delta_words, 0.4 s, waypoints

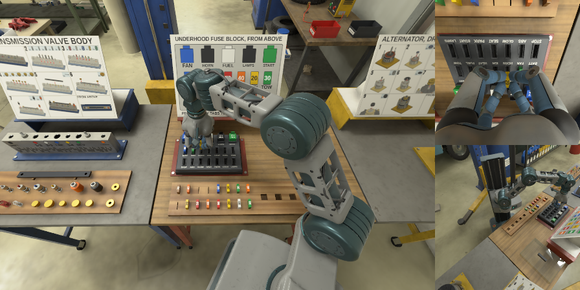R -65 576 420, 0 100 0, -72 0 70, 12, tips 0 -16 156, 16 0 156, 0 16 156, -16 0 156. Base. Head 29 54. Camera 676, 0 81 58, 100 0 0

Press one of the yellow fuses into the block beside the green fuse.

R right 1 down 15 near 1 cw 1 close 12t500511494i481500489m500482490r517500490 B500500500
